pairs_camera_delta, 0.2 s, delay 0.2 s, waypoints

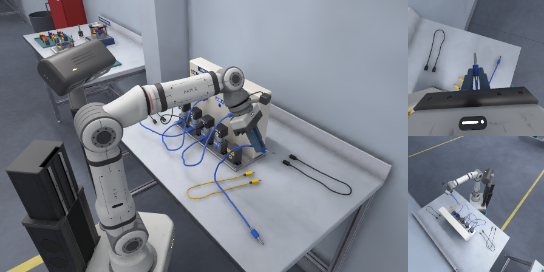R 168 32 924, 44 85 30, -49 51 -71, 13. Base. Camera 811, 0 -81 -58

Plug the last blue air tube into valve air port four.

position x=-26 y=-34 z=+26 rotation rx=+0.3 ry=-12.3 rz=-8.3 grip=-13 | base forward=+0 left=+0 turn_left=+0.0
